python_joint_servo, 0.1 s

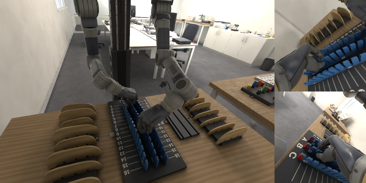R joints -8 0 4 92 47 -89 -87, 348 -44 38, 1 18 -98, -1 98 18, 4, tips 15 37 125, 24 57 126, 7 57 126, -10 43 56, -22 42 51. L joints -13 49 -2 35 44 -76 -83, 572 -45 78, 1 -11 -99, -1 99 -11, 5, tips 15 -36 125, 25 -55 126, 6 -55 125, -10 -42 56, -22 -42 51. Torso joints 688. Base. Camera 877 -217 517, -76 30 -58, 33 94 6
right.servo_j([-0.134, 0.005, 0.069, 1.601, 0.821, -1.546, -1.512])
right.gripper.move(0.004)
right.move_thumb(0.015, 0.037, 0.125)
right.move_index(0.024, 0.057, 0.126)
right.move_middle(0.007, 0.057, 0.126)
right.move_ring(-0.010, 0.043, 0.056)
right.move_little(-0.022, 0.042, 0.051)
left.servo_j([-0.225, 0.860, -0.031, 0.619, 0.770, -1.319, -1.454])
left.gripper.move(0.005)
left.move_thumb(0.015, -0.036, 0.125)
left.move_index(0.025, -0.055, 0.126)
left.move_middle(0.006, -0.055, 0.125)
left.move_ring(-0.010, -0.042, 0.056)
left.move_little(-0.022, -0.042, 0.051)
torso.move(0.688)
base.move(0.000, 0.000, 0.000)

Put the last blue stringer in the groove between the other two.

right.servo_j([-0.132, 0.010, 0.070, 1.644, 0.821, -1.581, -1.479])
right.gripper.move(0.011)
right.move_thumb(0.015, 0.033, 0.124)
right.move_index(0.024, 0.061, 0.125)
right.move_middle(0.007, 0.061, 0.125)
right.move_ring(-0.010, 0.043, 0.057)
right.move_little(-0.021, 0.042, 0.051)
left.servo_j([-0.222, 0.854, -0.034, 0.682, 0.761, -1.361, -1.407])
left.gripper.move(0.012)
left.move_thumb(0.015, -0.032, 0.125)
left.move_index(0.025, -0.061, 0.126)
left.move_middle(0.007, -0.060, 0.125)
left.move_ring(-0.010, -0.042, 0.057)
